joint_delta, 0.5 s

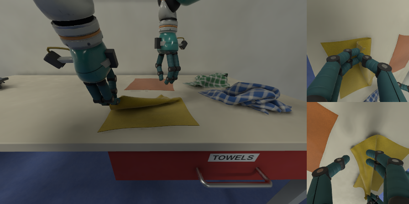R joints 117 37 -90 68 -76 80 25, 591 -45 886, 0 1 -100, -88 -48 0, 36, tips 0 -27 145, 12 26 147, -12 26 147. L joints 103 60 -83 133 -122 83 100, 453 113 861, 44 0 -90, 90 0 44, 0, tips 0 6 145, 12 -4 147, -12 -2 147. Torso joints 414. Base. Head 0 26. Camera 192 0 976, 90 0 -44, 0 -100 0

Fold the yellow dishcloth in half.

R495493502502495504439499t500500500i500500500m500500500 Lt500472483i500523487m500521488 B500500500
